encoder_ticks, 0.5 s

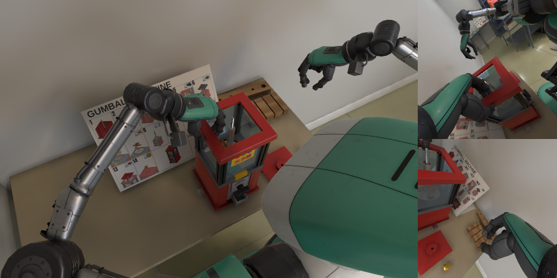R joints 116 93 -82 126 98 -73 10, 427 -303 316, 1 2 -100, 91 42 2, 14, tips 15 32 124, 23 61 126, 6 61 125, -10 40 66, -21 39 60. L joints 108 52 -78 111 125 -68 -32, 415 43 329, -2 -12 -99, 3 99 -13, 21, tips 15 -29 124, 24 -65 125, 5 -66 125, -10 -43 56, -22 -42 51. Torso joints 205. Base. Camera 58 255 925, 48 -29 -83, -50 -86 1
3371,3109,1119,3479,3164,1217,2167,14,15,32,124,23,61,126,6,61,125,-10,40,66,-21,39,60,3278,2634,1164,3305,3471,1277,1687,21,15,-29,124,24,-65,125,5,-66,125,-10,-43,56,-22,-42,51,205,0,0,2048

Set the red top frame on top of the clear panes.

3371,3109,1119,3479,3164,1217,2167,14,15,32,124,23,62,126,6,61,125,-10,40,66,-21,39,60,3261,2639,1159,3315,3460,1291,1680,7,17,-56,114,22,-50,120,5,-52,119,-11,-43,56,-22,-42,51,206,0,0,2048
